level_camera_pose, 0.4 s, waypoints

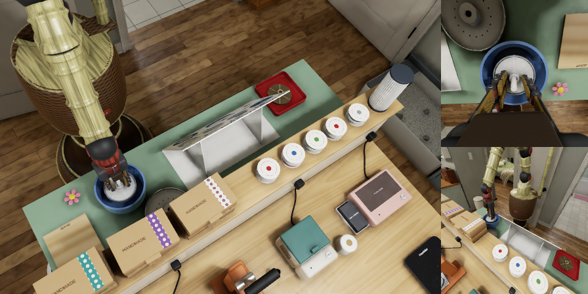R -242 1227 463, 1 100 0, -83 0 -56, 36. Base. Camera 2114, 7 89 44, 100 -8 0
R439807366501600500417500444036 B500500500

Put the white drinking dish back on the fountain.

R440793366501600500417500444036
